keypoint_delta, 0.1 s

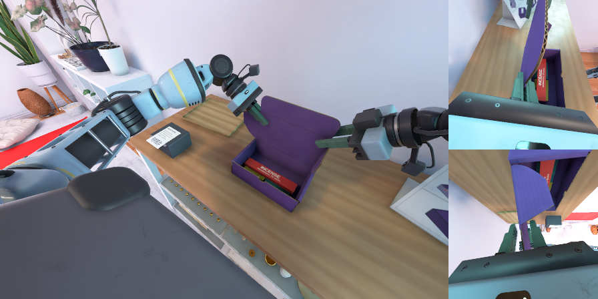R 261 258 291, -45 68 58, -61 24 -75, 28. L 134 285 409, 70 59 -40, -62 23 -75, 2. Base. Head 34 46. Camera 473, 0 72 70, 100 0 0

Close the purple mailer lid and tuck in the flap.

R493508508501500501500501502 L501504500503499503498501496 B500500500 E500500
